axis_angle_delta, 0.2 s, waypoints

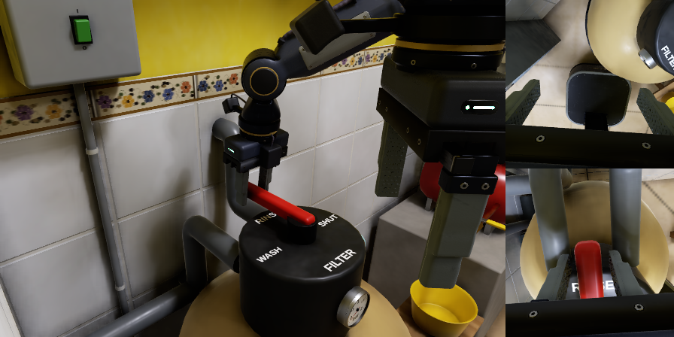R 653 -228 881, 8 -9 -99, -70 -71 0, 42. L 504 102 1046, 0 0 -100, 0 -100 0, 110. Camera 613 351 1203, 6 -90 -42, -100 -7 0

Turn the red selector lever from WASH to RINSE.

right position: 0.0 0.1 -0.1; rotation: 0.39 0.89 0.25 0.1; gripper: 4.7
left position: 0.0 0.0 0.0; rotation: -0.13 -0.99 0.04 0.1
